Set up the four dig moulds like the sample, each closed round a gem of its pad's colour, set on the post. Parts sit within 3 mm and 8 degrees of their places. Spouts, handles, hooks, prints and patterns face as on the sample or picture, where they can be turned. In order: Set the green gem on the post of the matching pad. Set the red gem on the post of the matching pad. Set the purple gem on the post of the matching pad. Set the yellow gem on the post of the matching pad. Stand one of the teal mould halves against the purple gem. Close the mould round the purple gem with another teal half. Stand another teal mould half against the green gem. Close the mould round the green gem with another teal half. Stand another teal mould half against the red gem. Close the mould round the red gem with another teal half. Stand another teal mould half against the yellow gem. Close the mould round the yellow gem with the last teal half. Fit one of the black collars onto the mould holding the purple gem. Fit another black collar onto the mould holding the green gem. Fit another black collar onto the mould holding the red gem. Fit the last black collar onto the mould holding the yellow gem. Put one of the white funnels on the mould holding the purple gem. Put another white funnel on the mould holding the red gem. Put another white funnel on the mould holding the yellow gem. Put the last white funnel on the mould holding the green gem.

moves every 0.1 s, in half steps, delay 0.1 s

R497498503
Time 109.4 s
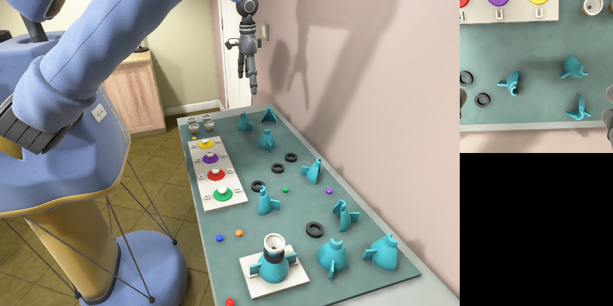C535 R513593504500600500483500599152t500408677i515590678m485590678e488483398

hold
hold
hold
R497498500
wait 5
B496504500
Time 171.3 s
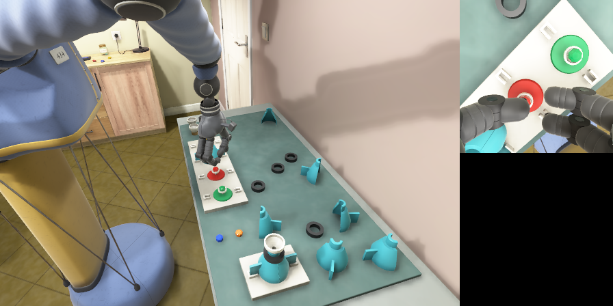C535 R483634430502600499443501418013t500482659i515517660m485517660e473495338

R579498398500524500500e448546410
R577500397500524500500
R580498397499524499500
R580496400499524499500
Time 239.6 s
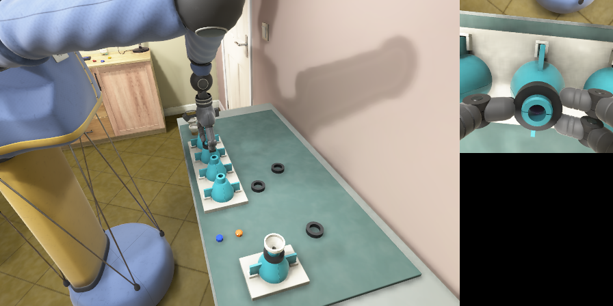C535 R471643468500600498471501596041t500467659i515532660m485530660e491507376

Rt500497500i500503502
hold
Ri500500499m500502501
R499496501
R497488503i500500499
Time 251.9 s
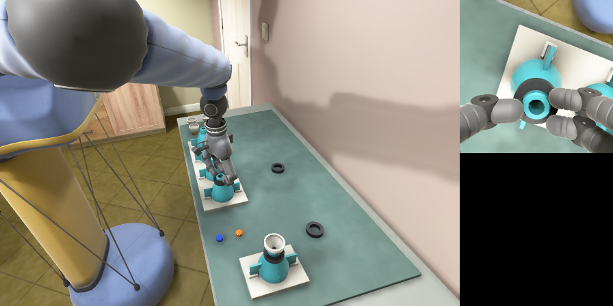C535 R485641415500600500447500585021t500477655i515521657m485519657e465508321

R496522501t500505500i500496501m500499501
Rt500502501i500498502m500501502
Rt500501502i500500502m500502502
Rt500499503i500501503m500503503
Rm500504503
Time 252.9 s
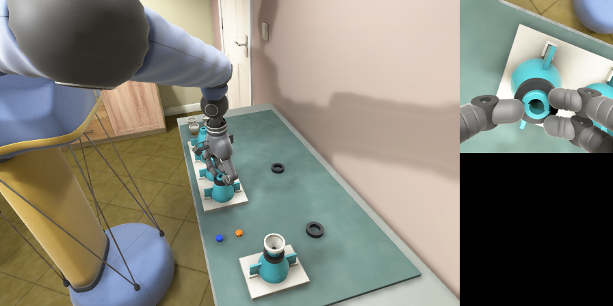C535 R485641415500600500447500585021t500476655i515521656m485519656e465508321

Rt500492502i500509502m500511502
Rt500492503i500508503m500510503
Ri500507503m500508503
Rm500505502
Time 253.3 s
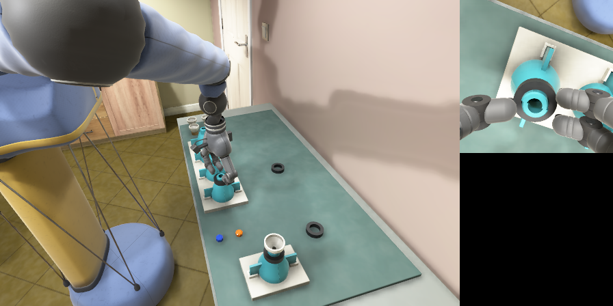C535 R485639415500600500447500585039t500468657i515530659m485529659e464507321

R501490501t500496503i500505503m500506503
R503474500i500504503
R517462491499498499500
R542458477500492500500t500499501
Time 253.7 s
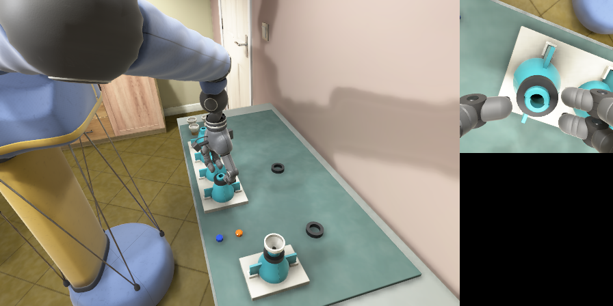C535 R486636415500600500446500584049t500463660i515535662m485535662e464506320

R569466461500488500500i500501500
R590476450500486500500e483488483
R599488446500484500500e488490489
R605494443499482499500e496498496
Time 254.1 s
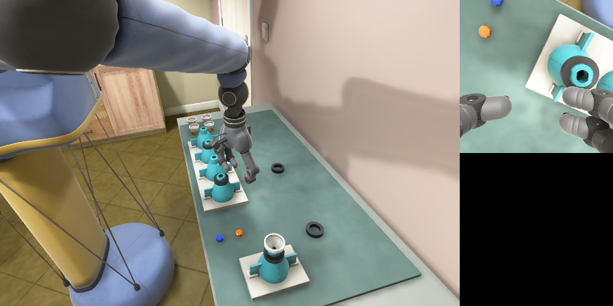C535 R502630406500600500439499579050t500463661i515536662m485536662e460502316

R606494442499482499500e503504503
R606496442499482499500e507500507
R605498440500484497500e512500514
R605500440499484496500
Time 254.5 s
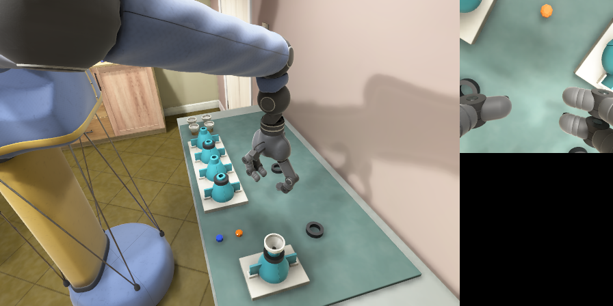C535 R525630393499600501429499570051t500463661i515536662m485536662e460501317

R602506446499484496500
R595522450499484496500
R580542458499486499500
R563564466499490499500
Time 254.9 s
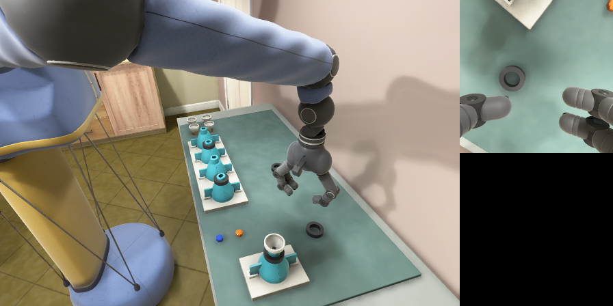C535 R546634381499600501421499562051t500463661i515536662m485536662e464503322

R542572479499492496500e524562521
R521574490499496496500
R504562496
R497542503
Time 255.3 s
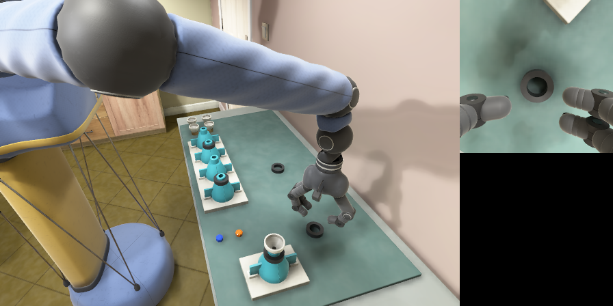C535 R555649376499600500418499558051t500463661i515536662m485536662e470512327

R496522504
R497506503
hold
hold
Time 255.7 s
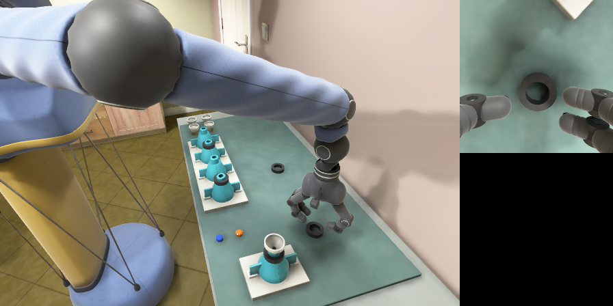C535 R554654376500600500419500558051t500463661i515536662m485536662e470516327

R496510501
R496524501
R497534500
R497536500t500505498i500496498m500496498
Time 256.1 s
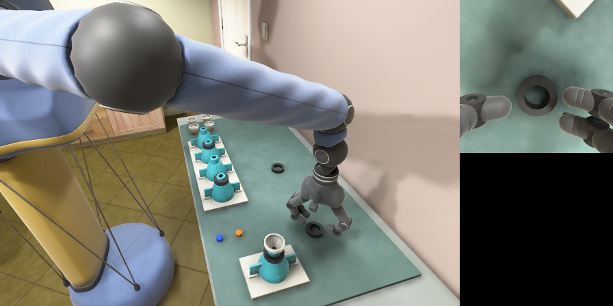C535 R554657376500600500419500558051t500463661i515536662m485536662e471518328

R496530501t500512498i500488498m500488498
R497520503t500502499i500499500m500499500
Rt500496500i500502499m500497499
R496504501t500506498i500496498m500498498
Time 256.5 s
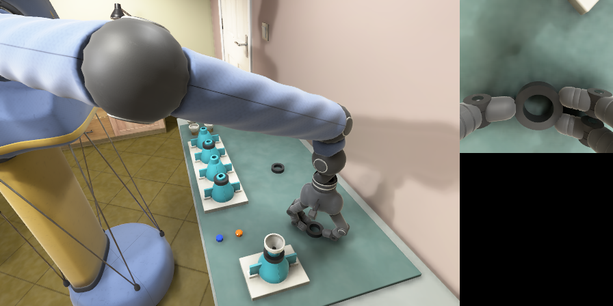C535 R554663376500600500419500558041t500467659i515532661m485531661e472521329

R497502500t500511497i500493498m500494498
Rt500514496i500491498m500493498
Rt500510496m500492497
Ri500490497
R497496500
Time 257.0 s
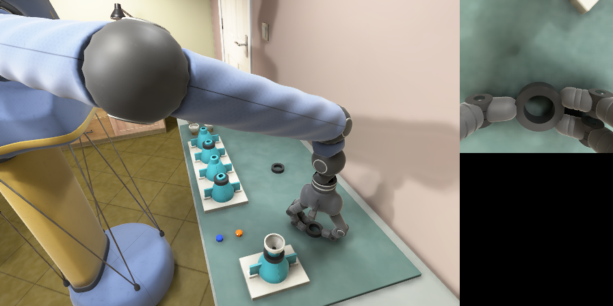C535 R554663376500600500419500558039t500470659i515532660m485530660e472522329

R497482500
R497464500
R497436503
R496414504
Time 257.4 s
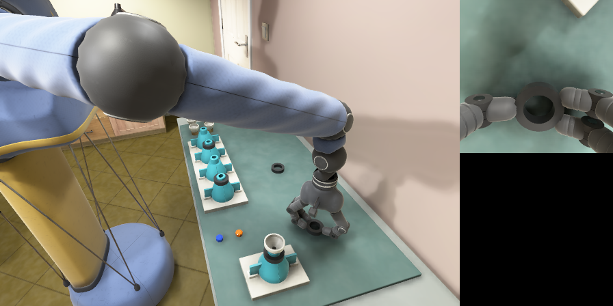C535 R554659376500600500419500558038t500470659i515532660m485530660e471520328

R490404507
R482404513e488456489
R465414530e490456493
R446426548
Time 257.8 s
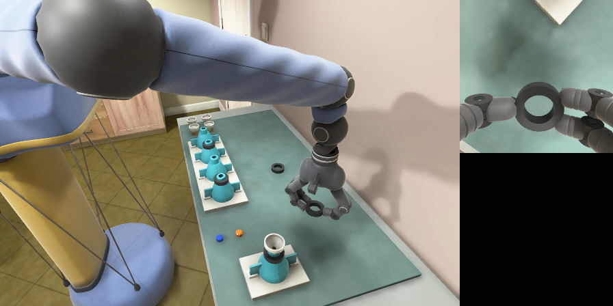C535 R552640378501600500419501558038t500470659i515531660m485530660e467511324

R425448564
R414466572
R404484579
R402494584e504498507
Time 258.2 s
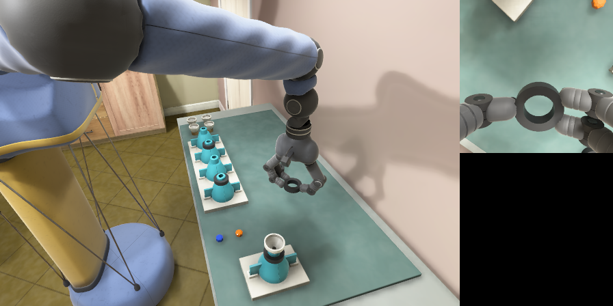C535 R536630391502600500419501558038t500470659i515531660m485530660e464505320

R400500587e509498511
R401498585e512504514
R398500585e514508517
R400500584e520504528
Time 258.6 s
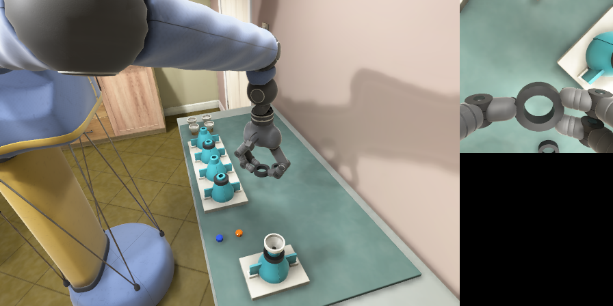C535 R516630409502600500419501558038t500470659i515531660m485530660e465504322

R401498585e523502531
R401498585e528502541
R404500582
R409502577
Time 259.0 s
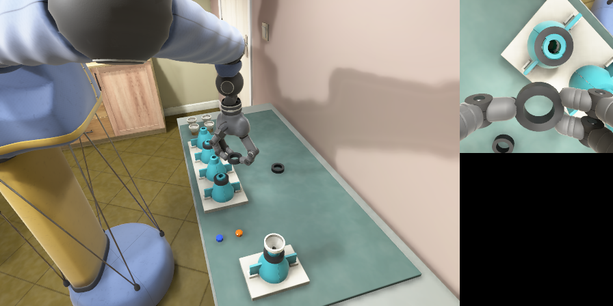C535 R495630427501600500419501558038t500470659i515531660m485530660e470504329

R423504565
R439508552
R460510536
R473510522
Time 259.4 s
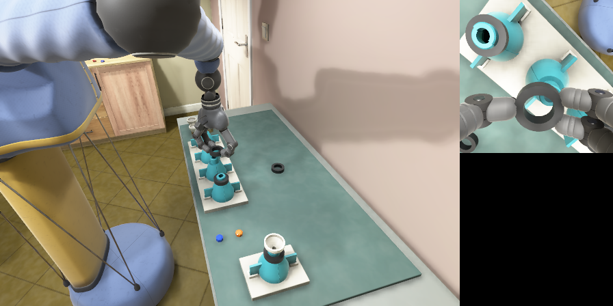C535 R480631439501600500419501558038t500470659i515531660m485530660e477506339

R487506510
hold
hold
hold
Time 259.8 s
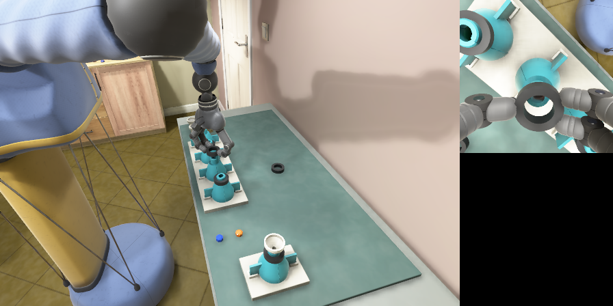C535 R478633441501600500419500558038t500470659i515531660m485530660e478507342

R499506501499500501500e501502504
R500518503e504508507
R499522504
R497522503
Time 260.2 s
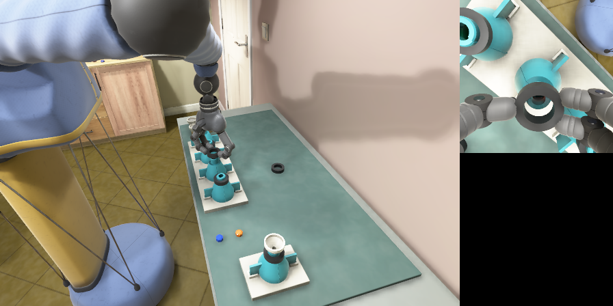C535 R479636441500600500419500558038t500470659i515531660m485530660e479507343

R499518501
R497516500
R496516501
R497516503
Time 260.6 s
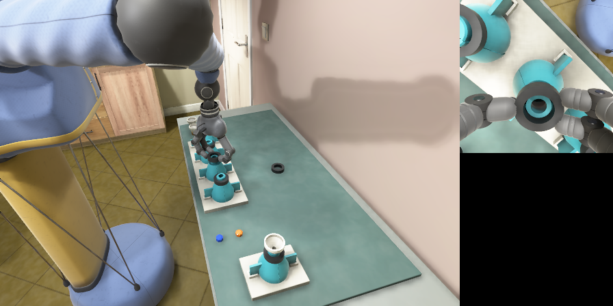C535 R478640441500600500419500558038t500470659i515531660m485530660e479510343

R500516503499500499500
R499514501
hold
R496502501
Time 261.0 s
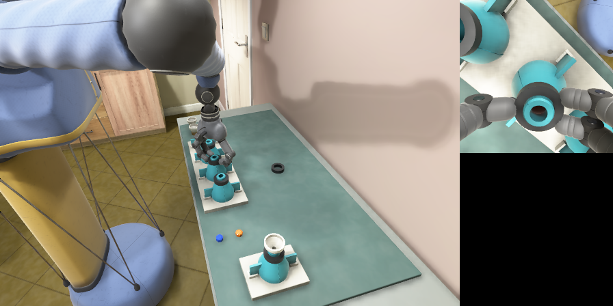C535 R479643441500600499419500558038t500470659i515531660m485530660e480513344

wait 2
Rt500507497i500493498m500494498
Rt500503499i500498499m500498499
Rt500499500i500501500m500501500
Rt500498500i500502500m500502500
Rt500497500i500503502m500504500
Rt500497500i500503503
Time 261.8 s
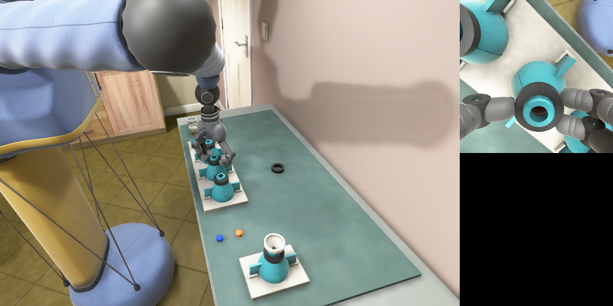C535 R478643441500600499419500558042t500468659i515533660m485531660e480513344

hold
Rt500498501i500500499m500502501
R499494501
R497486503t500499500
R494478503t500499500
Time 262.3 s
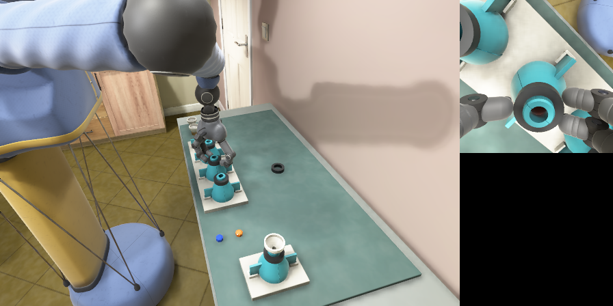C535 R478643441500600499419500558048t500465660i515535661m485534660e480513344

R494474503
R496474504
R497482503
R497490503t500504499i500496499m500496499
